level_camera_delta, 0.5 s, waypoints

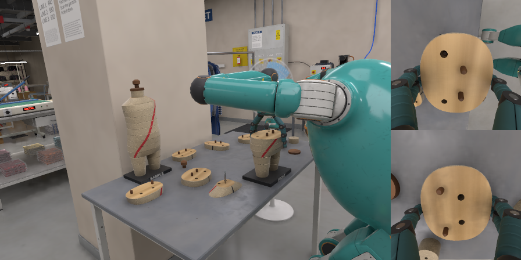R 400 456 1391, 0 100 0, -78 0 63, 120, tips 0 -70 146, 12 68 147, -12 68 147. L 273 302 1020, -1 100 1, 72 2 -69, 119, tips 0 69 145, 12 -68 147, -12 -68 147. Base. Camera 1195, -2 24 97, 100 7 0

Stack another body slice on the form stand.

R500503500500500500481t500514503i500490502m500488502 L486468498500500500507t500507500i500494500m500495500 B500500500
